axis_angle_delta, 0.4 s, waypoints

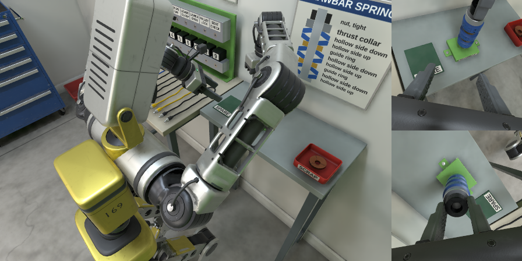R 509 -56 167, 0 0 -100, -90 44 0, 33. L 397 44 157, 59 -40 -70, -56 -83 0, 66. Base. Camera -76 -443 676, 42 55 -72, 75 -66 -7

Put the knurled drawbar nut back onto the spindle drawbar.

right position: 0.0 0.1 -0.1; rotation: 0.00 0.00 1.00 11.1; gripper: 4.6
left position: 0.0 0.0 0.0; rotation: -0.60 -0.46 -0.65 0.2
base: 0.0 0.0 0.0
